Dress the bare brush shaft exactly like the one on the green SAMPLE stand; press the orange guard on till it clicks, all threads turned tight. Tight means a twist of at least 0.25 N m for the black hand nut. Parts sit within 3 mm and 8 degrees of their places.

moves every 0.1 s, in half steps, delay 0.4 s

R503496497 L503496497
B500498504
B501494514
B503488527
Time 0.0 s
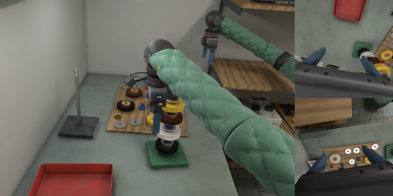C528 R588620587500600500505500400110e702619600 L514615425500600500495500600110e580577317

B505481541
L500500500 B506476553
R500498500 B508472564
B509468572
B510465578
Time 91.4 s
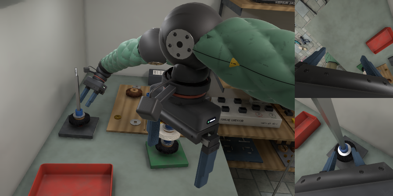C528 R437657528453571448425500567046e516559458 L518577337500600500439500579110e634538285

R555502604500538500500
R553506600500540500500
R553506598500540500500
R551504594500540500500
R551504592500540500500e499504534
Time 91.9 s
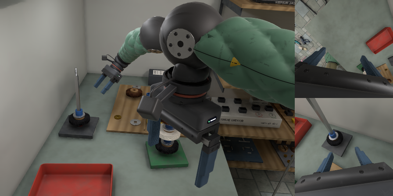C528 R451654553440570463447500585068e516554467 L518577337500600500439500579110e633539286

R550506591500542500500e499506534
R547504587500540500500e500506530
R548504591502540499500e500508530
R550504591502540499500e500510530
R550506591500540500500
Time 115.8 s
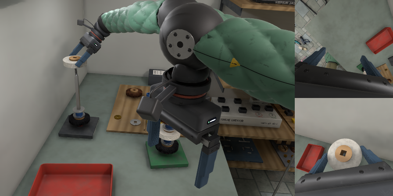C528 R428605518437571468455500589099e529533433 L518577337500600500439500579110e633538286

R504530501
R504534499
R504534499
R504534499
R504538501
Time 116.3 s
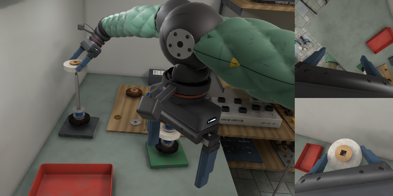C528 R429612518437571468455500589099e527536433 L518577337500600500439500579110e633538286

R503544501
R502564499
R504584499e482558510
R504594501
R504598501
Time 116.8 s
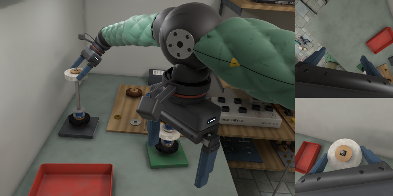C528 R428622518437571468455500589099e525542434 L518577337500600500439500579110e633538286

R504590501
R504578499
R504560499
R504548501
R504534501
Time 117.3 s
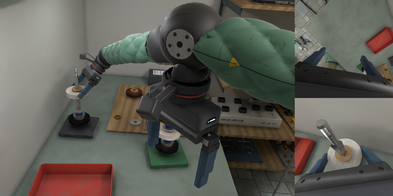C528 R428645518437571468455500589099e522553436 L518577337500600500439500579110e633538286

R503522501
R502508499
hold
hold
R504498499500500500511
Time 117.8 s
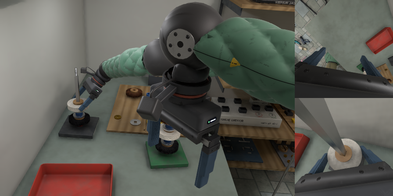C528 R429659518437571468455500589099e520564438 L518577337500600500439500579110e634538285

hold
hold
R503494501
R505490502
R518478509
R534460514e502484499
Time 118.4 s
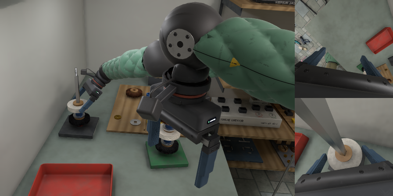C528 R429660518437571468455500589110e520565438 L518577337500600500439500579110e633538286

R553442524e504470499
R564428531498502501460e504464501
R576420542499504503460e505460502
R579424545499504504460e506460504
R583426550499506504472
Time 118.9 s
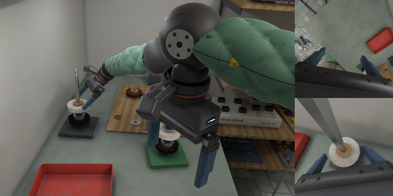C528 R434654521437571468455500589110e521559437 L518577337500600500439500579110e634538285

R583430552499506504500
R585436555499508504500
R590442560500508506500
R595456562498510507500
R598470564498510507500
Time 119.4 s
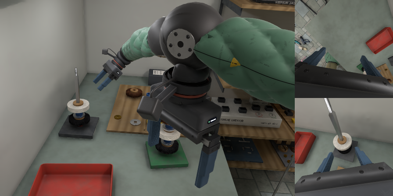C528 R454635533433568471459499591068e523546439 L518577337500600500439500579110e633539286

R601488565498510507500
R601506565500510506500
R595526562500510506500
R592538559500510506500
R590552558500510506500
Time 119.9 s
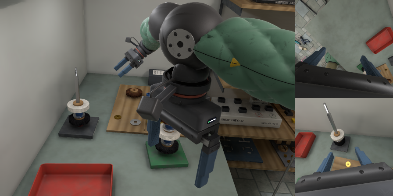C528 R478626549427564476467497594068e522540448 L518577337500600500439500579110e633539286

R581560552500508506500
R578570549501508508500
R576578548500510506500
R570582544500510506500
R559580537500508506500
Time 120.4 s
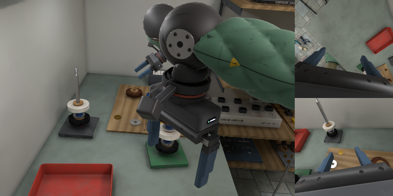C528 R500638564421560483476496597068e518546466 L518577337500600500439500579110e633539286

R548578530
R538572523501504502500
R528564514501504502500
R517550507
R510538503
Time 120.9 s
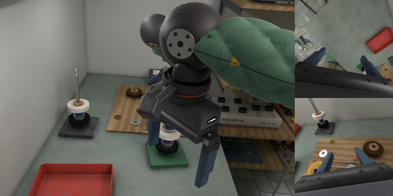C528 R515659574417555489483494598068e516558488 L518577337500600500439500579110e633539286

R507526502
R504512501
hold
R502498499
hold
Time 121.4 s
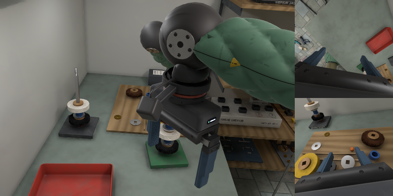C528 R519672577416554490485494599068e516565497 L518577337500600500439500579110e633539285

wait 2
R506514506
R510532509498500501500
R510540509
R505540502
R502534499498500501500
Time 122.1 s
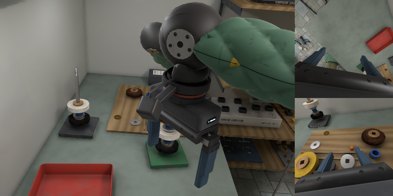C528 R520674577417554490485494599068e516567498 L518577337500600500439500579110e633539286

R504526499
R504516501
R502510499
R502504499
hold
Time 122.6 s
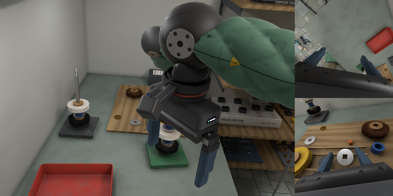C528 R520683578416554489485496599068e517571503 L518577337500600500439500579110e633539286

hold
R502496499500500500460
R502496499500500500460
R504496499500500500460
R504496499500500500490
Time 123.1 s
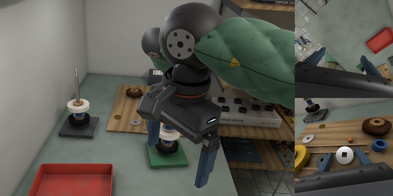C528 R520686578416554489485496599068e517573505 L518577337500600500439500579110e633539286

R503488501500500500490
R503476501500500500490
R502460499
R502446499
R504442499501500502500
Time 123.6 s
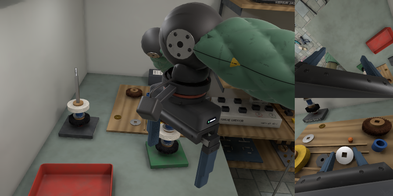C528 R520685578416554490485496599055e517572505 L518577337500600500439500579110e633539286

R504448501
R502464499
R503482501
hold
hold
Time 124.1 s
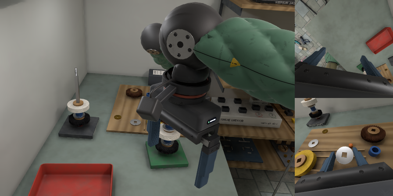C528 R520674578416554490485495599055e517566500 L518577337500600500439500579110e633539286

hold
R501474497
R497450497
R486426490499498498500
R475414481499498496500e495460425
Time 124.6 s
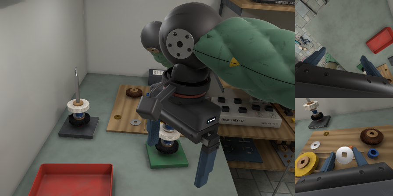C528 R520672578416554490485495599055e517565499 L518577337500600500439500579110e633539286

R460410469501498496500
R445414462
R432420456501498497500
R427428453499498496500
R424432452500498494500
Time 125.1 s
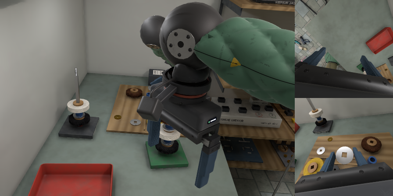C528 R516657575418556489484496599055e516559490 L518577337500600500439500579110e634539285

R426434451500498494500
R426432449501498496500
R426432449501498496500
R426430449501498496500
R426432449500498494500
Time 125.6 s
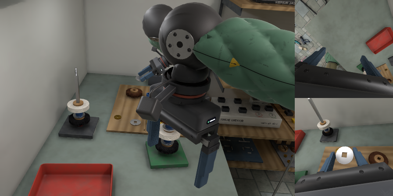C528 R496637562421560487482497598055e519543463 L518577337500600500439500579110e633539286

R426432451500498494500
R424432450500498494500
R428432451501498496500
R426432449501498496500
R426434451501498496500
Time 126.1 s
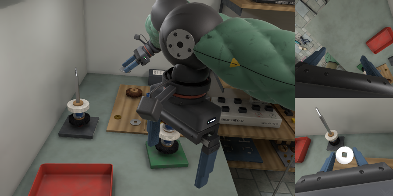C528 R478622550424563486480498598055e524534447 L518577337500600500439500579110e633539286

R423434448501498496500
R422442446501498496500
R418448446501498496500
R415464445499498496500
R418480446
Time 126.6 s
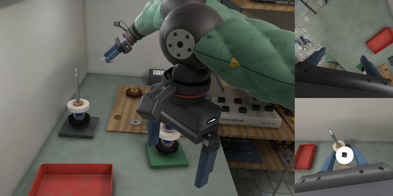C528 R456604536428568485478499597055e532527432 L518577337500600500439500579110e633539286

R431502452499500498500
R441516459
R463530473
R482536485
R496532495
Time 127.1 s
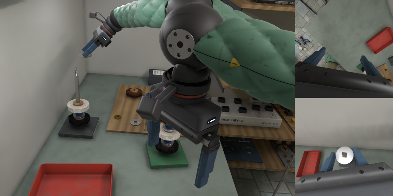C528 R434598523431570483476500597055e533528426 L518577337500600500439500579110e633539286

R502522499
R504510501
hold
hold
hold
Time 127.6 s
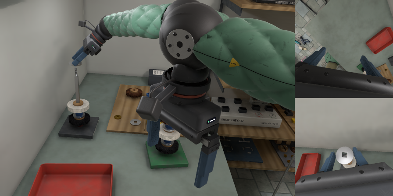C528 R428607519431570483477500597055e531534425 L518577337500600500439500579110e633539286

R504504499500498500500
R504514501
R503520501
R503522501
R504526499
R506532500
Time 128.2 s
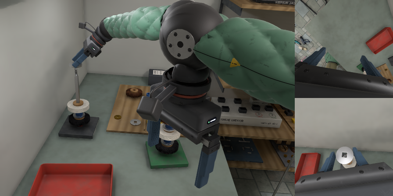C528 R428608518431570483476500597055e531536425 L518577337500600500439500579110e633539286

R504532499
R504532499e489528504
R502530499
R504534501
R504548501
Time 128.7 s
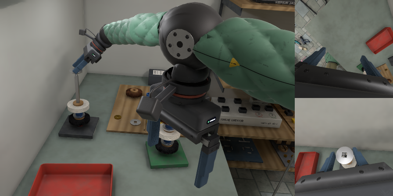C528 R428616519431570483476500597055e529540425 L518577337500600500439500579110e633539286

R504560499
R502572499
R504580501
R504578501
R504566501500500500500
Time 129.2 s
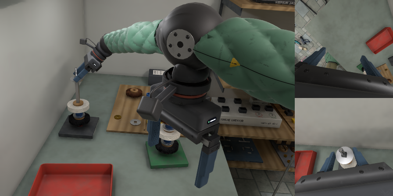C528 R428628519431570483476500597055e527546426 L518577337500600500439500579110e633538286

R504554499
R504540499
R504528499
R503516501
R503506501
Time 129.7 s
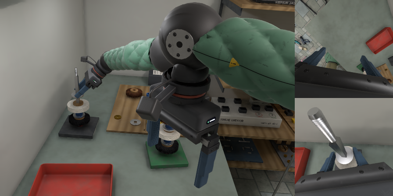C528 R428647519431571483476500597055e524558428 L518577337500600500439500579110e633538286

hold
hold
R504498499499500498513
hold
hold
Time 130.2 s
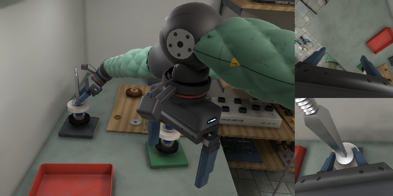C528 R428653519431570483476500597055e523562428 L518577337500600500439500579110e633538286

hold
hold
hold
R511484502
R528470507
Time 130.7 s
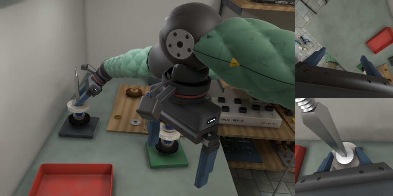C528 R428654519432571483476500597068e523562428 L518577337500600500439500579110e633538286

R546450512e506472494
R563434516
R573426528503500501478
R578426543500502500500
R579430557500504500500
R577436569500506500500
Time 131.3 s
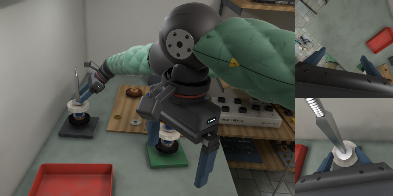C528 R433649520432571483476500597068e524557427 L518577337500600500439500579110e634538286

R573440576500506500500
R575446582499506498500
R576456586500508500500
R579468587500508500500
R579482587500508500500
